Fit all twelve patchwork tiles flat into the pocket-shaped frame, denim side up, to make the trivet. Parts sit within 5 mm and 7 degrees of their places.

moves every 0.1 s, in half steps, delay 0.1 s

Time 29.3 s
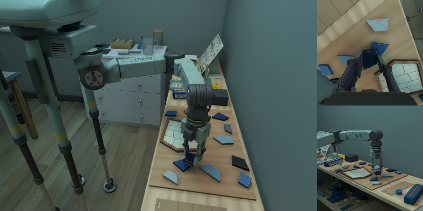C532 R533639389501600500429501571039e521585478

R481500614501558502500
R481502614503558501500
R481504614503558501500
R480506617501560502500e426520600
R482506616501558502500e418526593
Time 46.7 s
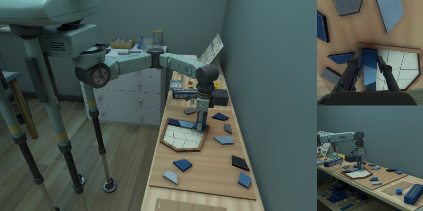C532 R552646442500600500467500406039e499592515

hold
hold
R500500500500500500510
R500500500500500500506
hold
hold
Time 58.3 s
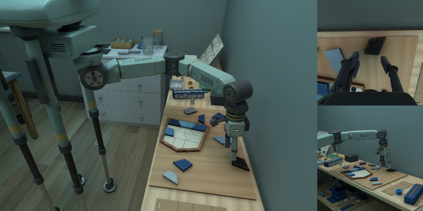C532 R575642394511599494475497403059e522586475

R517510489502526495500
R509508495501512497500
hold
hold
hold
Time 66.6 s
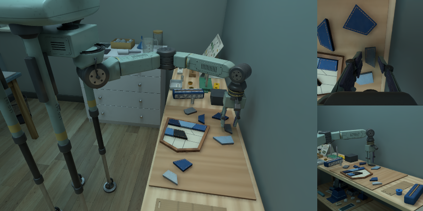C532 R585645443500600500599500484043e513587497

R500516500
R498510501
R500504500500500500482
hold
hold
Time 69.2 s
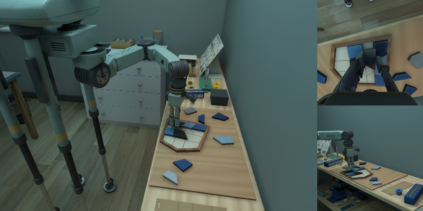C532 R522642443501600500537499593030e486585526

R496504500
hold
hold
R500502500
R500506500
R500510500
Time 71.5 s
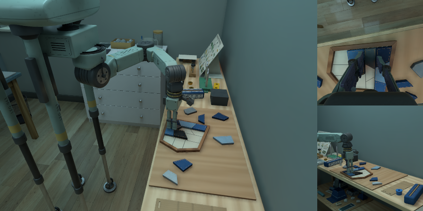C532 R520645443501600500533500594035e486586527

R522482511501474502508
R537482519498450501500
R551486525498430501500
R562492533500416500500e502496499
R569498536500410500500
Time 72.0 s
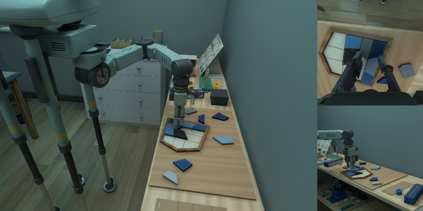C532 R528641447500600500498500600043e485583527

R569502536500406500500
R568504535500406500500
R570506535502406499500
R565510534502412499500
R558512528499422498500
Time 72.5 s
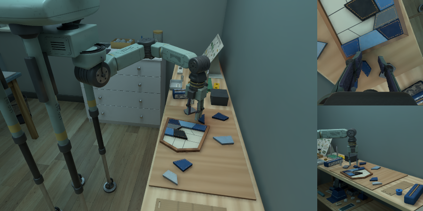C532 R547641457499600500421500562043e488582525

R543512522499442498500
R525516514502464499500
R513514507502482499500
hold
hold
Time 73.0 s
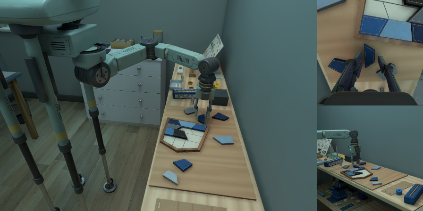C532 R557645462500600500402500519043e491583523

hold
R500506500
R500512500
R500516500e502514499
R500516500e502514499
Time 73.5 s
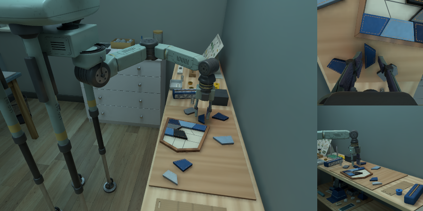C532 R557646462500600500402500519043e491583523

R500512500e500508500
R500504500500500500482e500502500
hold
hold
hold
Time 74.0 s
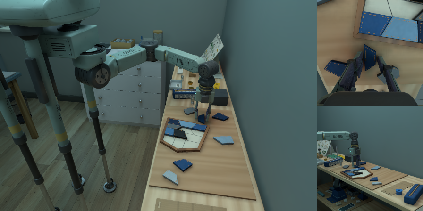C532 R557648462500600500402500519037e491585523

hold
hold
R500500500500500500493
R500494500500500500504
R499484498500502500500
R495472496500508500500
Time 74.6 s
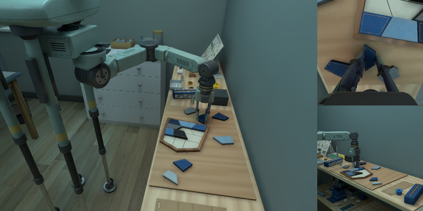C532 R557648462500600500402500519030e491585523

R491464491500518500500
R484464482500538500500
R474472471500560500500
R464484462500576500500
R460492458500588500500
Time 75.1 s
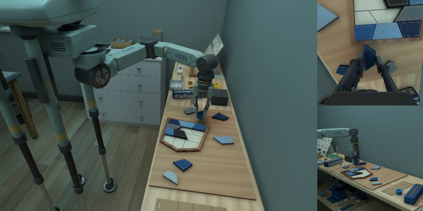C532 R554640458500600500411500546030e490581523

R459500456501592502500
R458502454501594502500e513516491
R457504452498594501500e511514492
R458508454498590501500e511514492
R464510460500582500500
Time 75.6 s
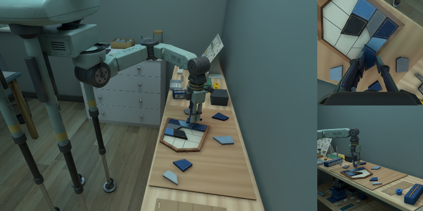C532 R542639446500600500478500597030e493582521

R470510468500568500500
R479514477500548500500
R488514486498528501500
R495508496
R498502501500502500500
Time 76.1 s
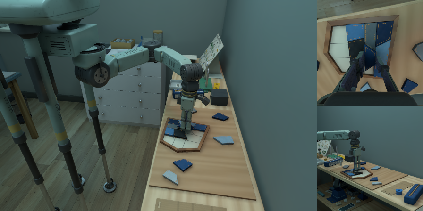C532 R535642438500600500533500595030e495585519

R500500500
R500500500
hold
R500504500
R500508500501498502500
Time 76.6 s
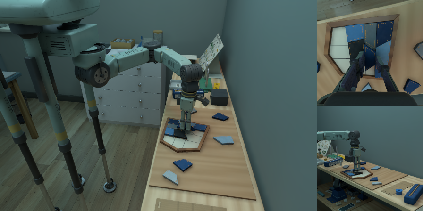C532 R535643438500600500533500594030e495585519

R502510499
R502510499
R500510500
R500508500
hold
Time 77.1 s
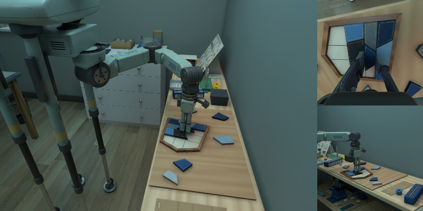C532 R535645438500600500533500595030e495586519

R500502500
hold
hold
R500500500500500500510
R500500500500500500506
hold
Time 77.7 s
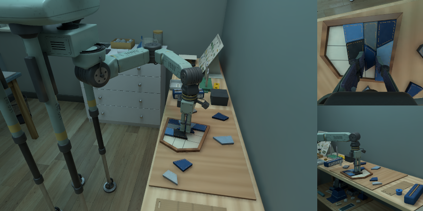C532 R535646438500600500533500595030e495587519

hold
hold
R500494500
R500488500
R496486493500502500500
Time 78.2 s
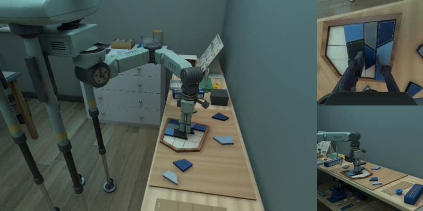C532 R535645438500600500533500595036e495586519

R494484480500504500508
R487482457500506500500
R479484434500508500500
R473488415500512500500
R471494405500514500500
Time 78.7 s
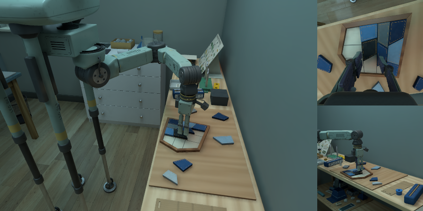C532 R531641427500600500538500593044e501584514

R469498401500514500500e555502424
R467500398500514500500
R467502398498514501500
R468504399497514499500
R468506399497516499500
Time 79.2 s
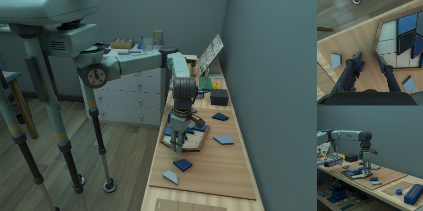C532 R523641399500600501550500587044e516583492

R469508401500514500500
R472510413500512500500
R477512426497512499500
R485512449497508499500
R491512473
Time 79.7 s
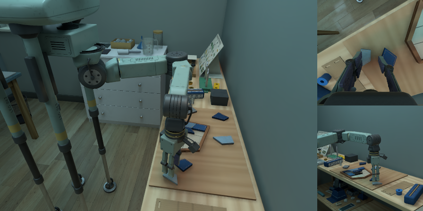C532 R515643375500600500560500580044e523583467

R496510488
R499504498
hold
hold
R500506500
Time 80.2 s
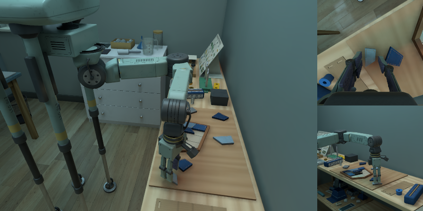C532 R514645373500600500561500579044e524584463

R500512500
R500516500
R500516500
R500510500
R500504500500500500482
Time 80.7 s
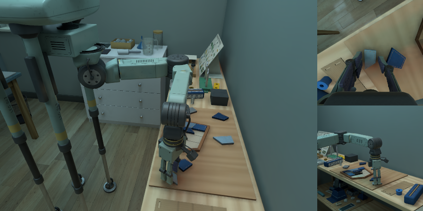C532 R514648373500600500561500579044e524585463

hold
hold
hold
hold
hold
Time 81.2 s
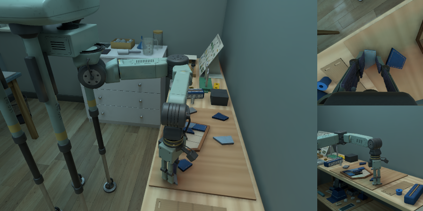C532 R514648373500600500561500579030e524585463

R500500500500500500493
R500494500500500500504
R501486502500502500500e504500503
R504474507500508500500
R509466513500518500500
R518466529500538500500
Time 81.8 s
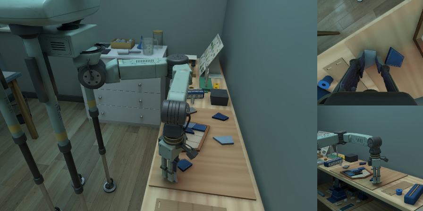C532 R515645374500600500563500578030e524585464

R525474543501560502500
R532482558501578502500
R537492566502590499500
R539496570500594500500e482512568
R541498569500594500500e479516567
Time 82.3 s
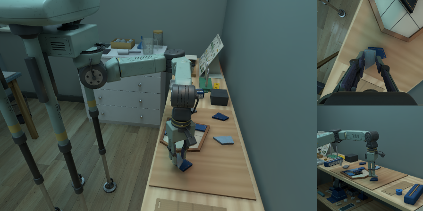C532 R522639387500600500596500528030e521583477

R541500569502594499500e478512561
R539500570502596499500
R541500569500596500500
R541502569500596500500
R541504569502596499500
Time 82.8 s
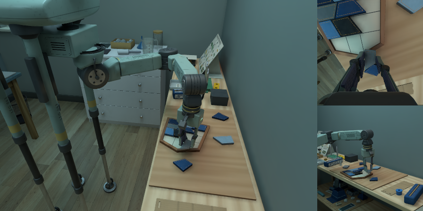C532 R533639406500600500582500443030e514586494

R539506570502598499500
R539506570500596500500
R538506568500594500500
R534508561502584499500
R529510550502570499500
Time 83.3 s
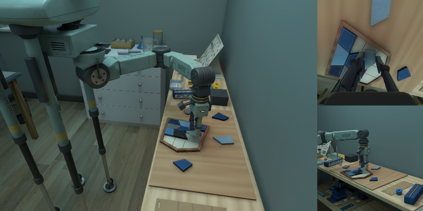C532 R544640425499600499506499400030e506588507

R521510536502550499500
R509510518500526500500
R504506507500512500500
hold
R500500500e500508500
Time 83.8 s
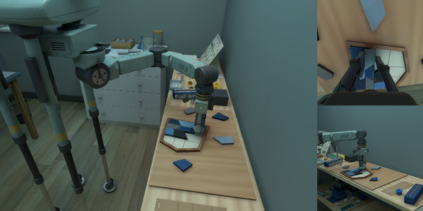C532 R548643433500600500467500406030e503589511

hold
hold
R500502500500498500500
R500506500
R500510500501498502500
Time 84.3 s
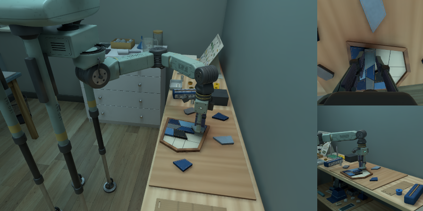C532 R548643433500600500467500405030e503590511

R500512500
R500512500
R500510500
hold
hold
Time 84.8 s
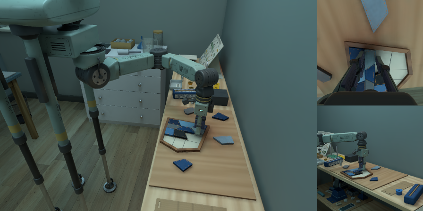C532 R548646433499600500468500405030e503591511

hold
R500500500500500500510
R500500500500500500506
hold
hold
R500496500
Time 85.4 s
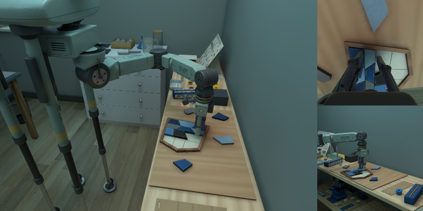C532 R548646433499600500468500405036e503591511

R500492500
R507486496500498500500
R518480491500492500500
R540480481502482499523
R572484469501470497500
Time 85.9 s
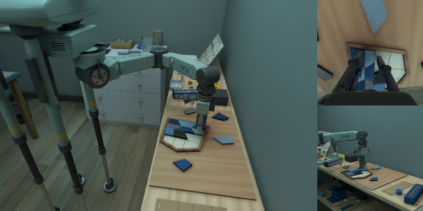C532 R550643432499600500471500404036e504590510

R591494462499462498500
R595504457499458498500
R581514465499464498500
R553522477499476498500
R528520488499488498500
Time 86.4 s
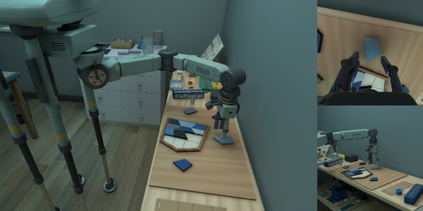C532 R572642423499600500503500400059e515588492

R510510497
R503504501501498497500
hold
hold
R500506500
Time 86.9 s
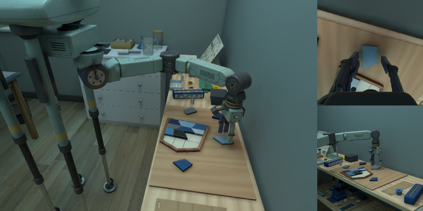C532 R576645421500600500509500400059e517589490

R500512500
R500516500
R500516500
R500510500
R500504500500500500482
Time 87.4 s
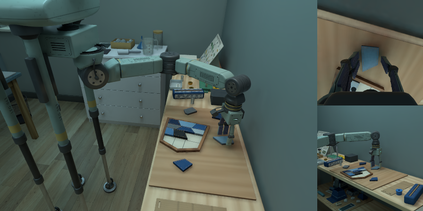C532 R576648421500600500509500400059e517590490

R500502500
hold
hold
hold
R500500500500500500492
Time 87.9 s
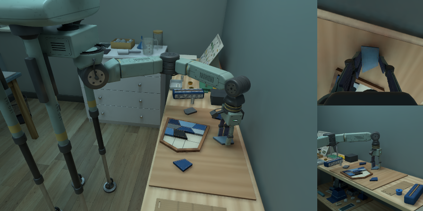C532 R576649421500600500509500400046e517590490

R500498500
R500492500
R497482499500502500504
R485470501500506500500
R466460504500512500500e491488525
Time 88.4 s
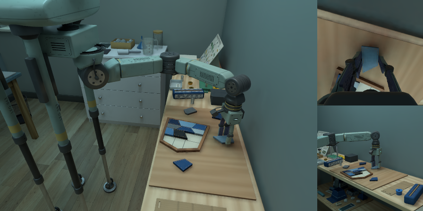C532 R576647421500600500509500400044e517589490

R429464508498524501500e478494545
R397476511498538501500e468498560
R383494514501542502500e464502561
R387506512502540504500e465510554
R416516508502530504500
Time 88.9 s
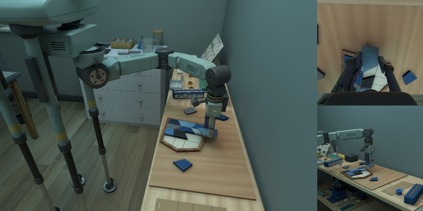C532 R555640424502600500483500402044e510588502

R448520505499520503500
R479514502
hold
hold
hold
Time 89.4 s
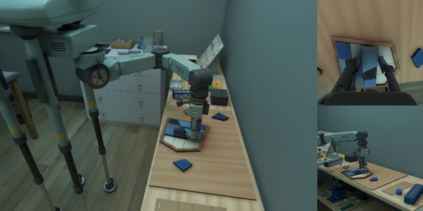C532 R542643425500600500467500405044e506590508

R500504500503500501500
R500508500
R500510500
R500510500
R500510500
